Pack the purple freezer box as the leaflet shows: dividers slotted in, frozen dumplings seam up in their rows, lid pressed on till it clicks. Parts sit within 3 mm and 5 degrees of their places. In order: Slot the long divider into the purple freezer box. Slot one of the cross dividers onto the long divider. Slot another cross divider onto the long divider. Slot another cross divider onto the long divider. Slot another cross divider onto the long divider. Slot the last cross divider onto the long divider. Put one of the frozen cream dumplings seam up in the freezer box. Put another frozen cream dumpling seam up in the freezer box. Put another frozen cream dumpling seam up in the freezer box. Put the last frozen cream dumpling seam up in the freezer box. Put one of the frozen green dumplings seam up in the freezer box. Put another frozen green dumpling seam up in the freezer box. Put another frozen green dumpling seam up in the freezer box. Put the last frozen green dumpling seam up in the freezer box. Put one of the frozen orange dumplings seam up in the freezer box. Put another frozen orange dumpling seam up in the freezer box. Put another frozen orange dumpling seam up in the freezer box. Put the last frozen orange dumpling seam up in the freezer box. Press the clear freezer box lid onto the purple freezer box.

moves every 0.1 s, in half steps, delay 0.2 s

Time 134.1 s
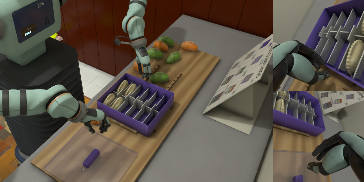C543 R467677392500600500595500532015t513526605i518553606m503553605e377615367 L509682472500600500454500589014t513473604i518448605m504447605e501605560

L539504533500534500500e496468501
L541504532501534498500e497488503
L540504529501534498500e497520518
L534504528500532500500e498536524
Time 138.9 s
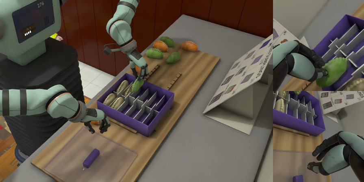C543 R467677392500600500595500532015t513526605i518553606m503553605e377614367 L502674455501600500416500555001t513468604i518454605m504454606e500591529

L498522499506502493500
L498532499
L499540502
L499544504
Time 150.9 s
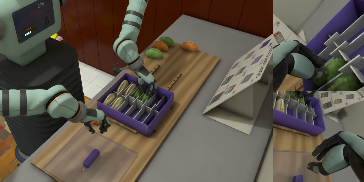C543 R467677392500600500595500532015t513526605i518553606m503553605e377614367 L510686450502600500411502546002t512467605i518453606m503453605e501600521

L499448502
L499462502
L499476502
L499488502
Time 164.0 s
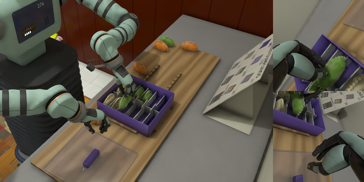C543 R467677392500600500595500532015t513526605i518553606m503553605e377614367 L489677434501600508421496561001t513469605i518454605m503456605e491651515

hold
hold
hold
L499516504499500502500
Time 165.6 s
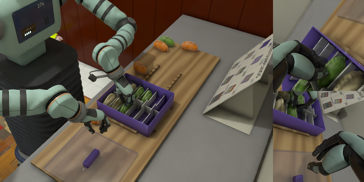C543 R467677392500600500595500532015t513526605i518553606m503553605e377614367 L489689435499600508420495560001t513469605i518454605m503456605e489656517

Lt500501500i500498500m500498500
L499504502t500502500i500497500m500497500
Lt500503500i500497500m500497500
Lt500505500i500495500m500493500
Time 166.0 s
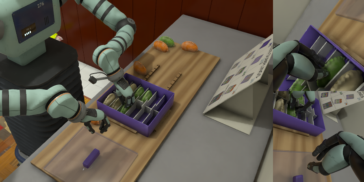C543 R467677392500600500595500532015t513526605i518553606m503553605e377614367 L489691434499600508420495560005t513471605i518452605m503455605e489656517

Lt500503500
hold
Lt500494499i500503500m500505500
Lt500492499m500505500
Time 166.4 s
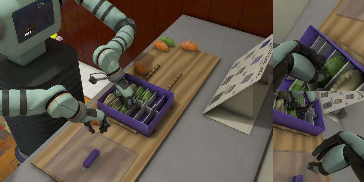C543 R467677392500600500595500532015t513526605i518553606m503553605e377614367 L489691434499600508420495560014t513474605i518448605m503449605e489656517

Lt500493500i500504500m500505500
Lt500495500i500505500m500506500
Lt500501500
Lt500498499i500501499m500501499
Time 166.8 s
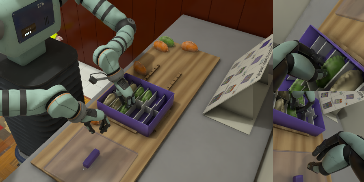C543 R467677392500600500595500532015t513526605i518553606m503553605e377614367 L489691434499600508420495560004t513468605i518451605m503453606e489656517

Lt501493498i499501499m501500499
hold
Lm500501499
Lt500496499i500503499m500502499
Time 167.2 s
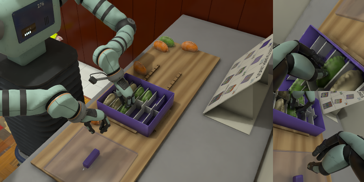C543 R467677392500600500595500532015t513526605i518553606m503553605e377614367 L489691434499600508420495560002t513468605i518452605m503454606e489656517

hold
hold
L499492502
L499480502
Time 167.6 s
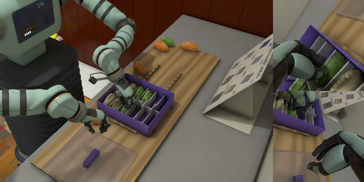C543 R467677392500600500595500532015t513526605i518553606m503553605e377614367 L489691434499600508420495560002t513467605i518452605m503454605e489656517

L499464502
L498452501
L498446501
L499448502
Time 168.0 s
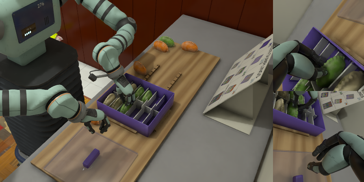C543 R467677392500600500595500532015t513526605i518553606m503553605e377614367 L489685434499600508420495560002t513467605i518452605m503454606e490653516

L499460502
L499474502
L499488502
hold
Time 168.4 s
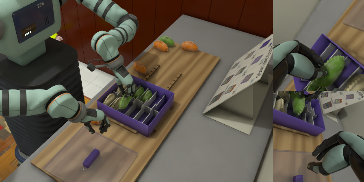C543 R467677392500600500595500532015t513526605i518553606m503553605e377614367 L489675434499600508420495560002t513467605i518452605m503454606e491649515

hold
hold
L497508503
L495516503498502499500
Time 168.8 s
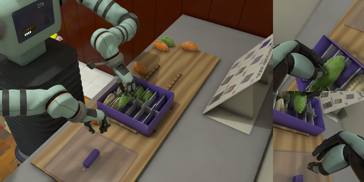C543 R467677392500600500595500532015t513526605i518553606m503553605e377614367 L489674434499600508420495560002t513467605i518452605m503454606e492649514

L496524501
L498532501
L499528504
L499520504
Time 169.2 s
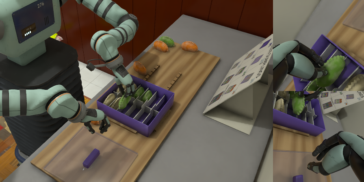C543 R467677392500600500595500532015t513526605i518553606m503553605e377614367 L489679434500600507421495561002t513467605i518452605m503454606e491652516

hold
L499504502
hold
hold
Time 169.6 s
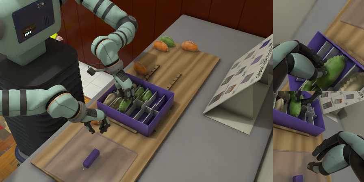C543 R467677392500600500595500532015t513526605i518553606m503553605e377614367 L489681435500600507421495561002t513467605i518452605m503454606e490653516

L498514501
L498528501
L499520502
hold
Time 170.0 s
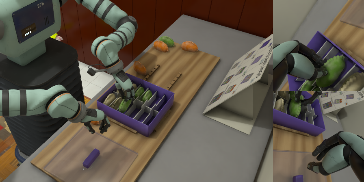C543 R467677392500600500595500532015t513526605i518553606m503553605e377614367 L489684434500600508421495561002t513467605i518452605m503454606e489654517

hold
L499514504498498499500
L499524504
L499524504498498501500
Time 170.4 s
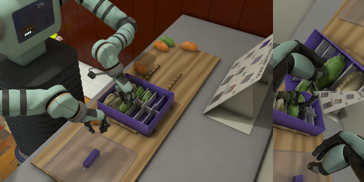C543 R467677392500600500595500532015t513526605i518553606m503553605e377614367 L489686435500600507420496560002t513467605i518452605m503454606e489655517

L499520502t499497499i500501500
L499516502t500499500m500501500
L498510501t500501500i500499500m500499500
Lt500501500m500498500
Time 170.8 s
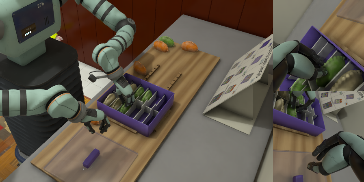C543 R467677392500600500595500532015t513526605i518553606m503553605e377614367 L489690435499600506420496560002t513467605i518452605m503454606e488657518

Lt500502500i500498500m500497500
L499502502t500503500i500497500m500497500
Lt500505500i500495500m500495500
Li500497500
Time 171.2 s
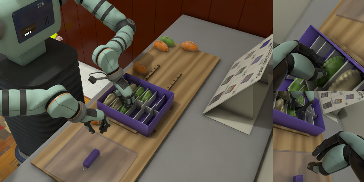C543 R467677392500600500595500532015t513526605i518553606m503553605e377614367 L489691435499600506420496560007t512470605i518450605m503451606e488657518

Li500499500
Lt500494500i500503500m500505500
Li500505500
Lt500493499i500505500m500506499
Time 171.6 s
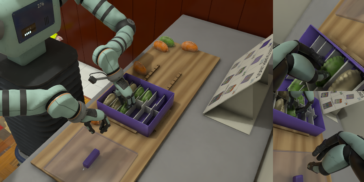C543 R467677392500600500595500532015t513526605i518553606m503553605e377614367 L489691435499600506420496560013t512473605i518447605m503448606e488657518

Lt500493499i500505500m500506499
Lt500499500i500505500m500501500
Lt501496498i500502499m500501499
Lt501494498m500501499
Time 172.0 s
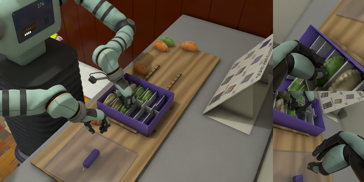C543 R467677392500600500595500532015t513526605i518553606m503553605e377614367 L489691435499600506420496560003t512468605i518452606m503454606e488657518

Lt501492498i500503499m500503499
hold
L499498502
L499492502
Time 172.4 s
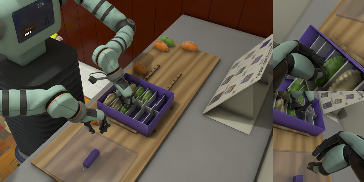C543 R467677392500600500595500532015t513526605i518553606m503553605e377614367 L489691435499600506420496560002t513467605i518453606m503453606e488657518

L499480502
L499464502
L499450502
L498446501
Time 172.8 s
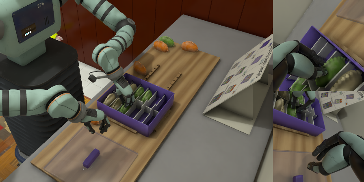C543 R467677392500600500595500532015t513526605i518553606m503553605e377614367 L489687435499600506420496560001t513467605i518453606m503454606e489656518

L499450502
L499460502
L499474502
hold
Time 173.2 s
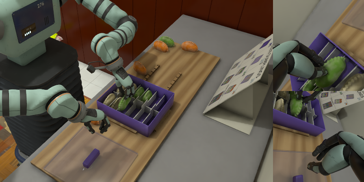C543 R467677392500600500595500532015t513526605i518553606m503553605e377614367 L489676435499600506420496560001t513467605i518453606m503454606e491651516

L499498502
hold
hold
L498508501499500498500
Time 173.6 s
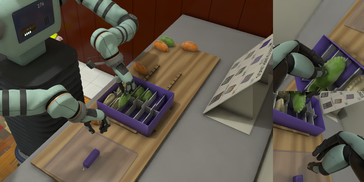C543 R467677392500600500595500532015t513526605i518553606m503553605e377614367 L489674435499600506420496560001t513467605i518453606m503454606e491650515

L498516501497500497500
L498524501497500497500
L499530502
L499528502t500495498i499504498
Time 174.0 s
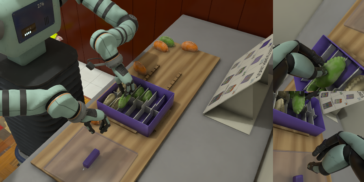C543 R467677392500600500595500532015t513526605i518553606m503553605e377614367 L489677434501600504420498560001t513467605i518453606m503454606e490652516

L499520502
L498510501
L498504501
hold
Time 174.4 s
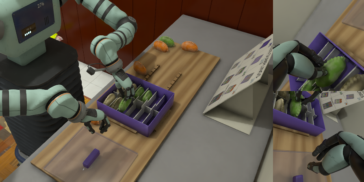C543 R467677392500600500595500532015t513526605i518553606m503553605e377614367 L489681434501600504420498560001t512467605i518453605m503454606e490654517

hold
L499514502
L499526504502498499500
L497520503
